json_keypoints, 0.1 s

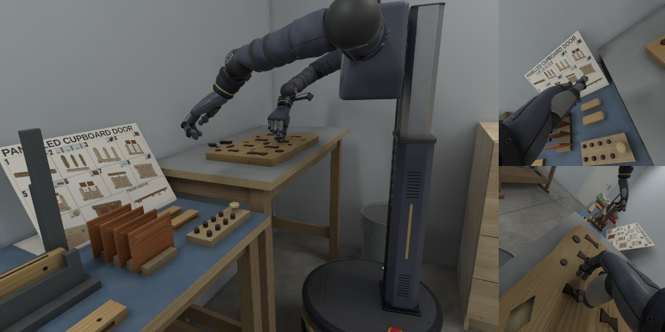R 359 -78 888, 3 10 -99, 19 98 10, 21, tips 14 30 123, 24 67 125, 6 66 125, -10 40 66, -22 39 60. L 464 384 974, 1 0 -100, -100 0 -1, 0, tips 64 -96 80, 23 -81 105, 5 -84 111, -13 -78 106, -32 -69 91. Base. Camera 92 1173 1133, 30 -91 -27, -95 -30 -5
{"right": {"points": [355.4, -89.4, 1006.9, 354.9, -97.7, 885.5, 362.6, -57.8, 889.6], "thumb": [14.4, 30.3, 123.2], "index": [23.7, 66.6, 125.2], "middle": [6.2, 65.9, 125.4], "ring": [-10.0, 40.1, 65.9], "little": [-21.5, 39.0, 59.5]}, "left": {"points": [463.2, 383.9, 1094.1, 453.8, 384.4, 974.1, 473.8, 384.3, 974.2], "thumb": [64.2, -96.0, 79.7], "index": [23.2, -80.6, 104.8], "middle": [4.5, -84.2, 110.8], "ring": [-13.4, -78.0, 105.9], "little": [-31.5, -68.6, 91.1]}, "base": [0.0, 0.0, 0.000]}

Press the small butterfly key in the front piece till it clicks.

{"right": {"points": [357.1, -89.9, 992.8, 355.4, -99.8, 871.2, 364.0, -56.0, 875.8], "thumb": [15.0, 26.4, 125.1], "ring": [-10.0, 40.1, 66.1], "little": [-20.9, 39.1, 58.9]}, "left": {"points": [466.4, 384.5, 1092.7, 456.6, 384.9, 972.6, 476.6, 384.9, 972.7], "thumb": [63.6, -96.5, 79.2], "index": [23.3, -80.5, 104.8], "ring": [-13.4, -77.9, 105.9], "little": [-31.6, -69.2, 91.7]}, "base": [0.1, 0.0, 0.001]}
